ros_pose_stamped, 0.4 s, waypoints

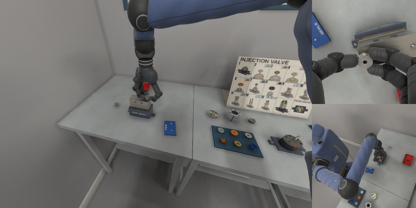R 604 69 119, 0 0 -100, 50 87 0, 15, tips 0 -21 159, 15 16 160, -15 16 160. Base. Head 3 40. Camera 141 1 478, 76 4 -65, 5 -100 0
pose: {position: {x: 0.6037, y: 0.0691, z: 0.1191}, orientation: {x: 0.258, y: 0.966, z: 0.000, w: 0.001}}
gripper: {position: 0.0145}
thumb: {thumb_x: 0.0000, thumb_y: -0.0205, thumb_z: 0.1586}
index: {index_x: 0.0152, index_y: 0.0165, index_z: 0.1599}
middle: {middle_x: -0.0152, middle_y: 0.0165, middle_z: 0.1601}
base: {forward: 0.0000, left: 0.0000, turn_left: 0.000}
head: {pan: 0.053, tilt: 0.701}

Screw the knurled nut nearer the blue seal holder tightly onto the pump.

pose: {position: {x: 0.6016, y: 0.0710, z: 0.1211}, orientation: {x: 0.544, y: 0.839, z: 0.000, w: 0.000}}
gripper: {position: 0.0005}
thumb: {thumb_x: 0.0000, thumb_y: -0.0157, thumb_z: 0.1558}
index: {index_x: 0.0152, index_y: 0.0133, index_z: 0.1579}
middle: {middle_x: -0.0152, middle_y: 0.0132, middle_z: 0.1586}
base: {forward: 0.0000, left: -0.0001, turn_left: -0.001}
head: {pan: 0.055, tilt: 0.701}
